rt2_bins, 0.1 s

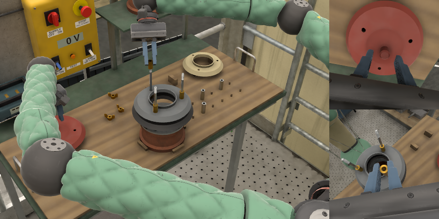R 803 94 300, -62 40 -68, 54 84 0, 15. L 956 393 101, 0 0 -100, 0 100 0, 44. Base. Camera -57 746 1043, 58 -48 -66, -63 -78 1

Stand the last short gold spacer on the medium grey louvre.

0 128 128 125 128 128 128 255 128 128 128 128 128 128 153 128 128 128
